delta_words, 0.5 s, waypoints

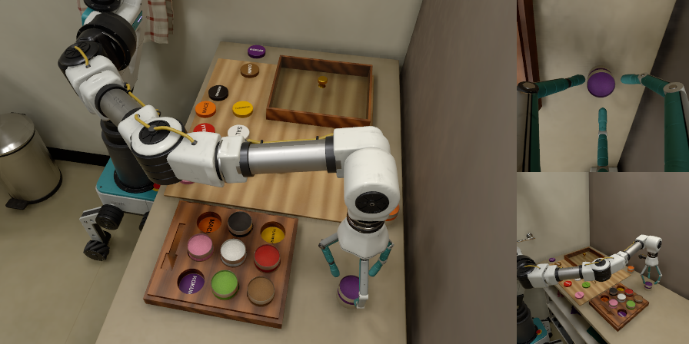R 185 797 373, 8 99 -6, 85 -10 -52, 67, tips 0 -40 200, 35 20 200, -35 20 200. Base. Camera 870, 0 78 63, 100 1 0

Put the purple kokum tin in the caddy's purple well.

R down 30 near 1 close 11t500506500i495497500m505498500 B500500500
